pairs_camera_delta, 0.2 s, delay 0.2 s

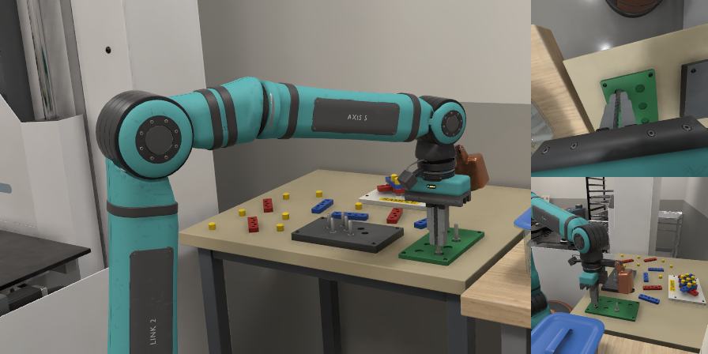R 322 114 1485, 8 96 25, -80 -9 59, 6. Camera 549, -8 -96 -25

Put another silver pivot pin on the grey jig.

position x=-26 y=-56 z=+14 rotation rx=+0.0 ry=+0.0 rz=-0.1 grip=-6
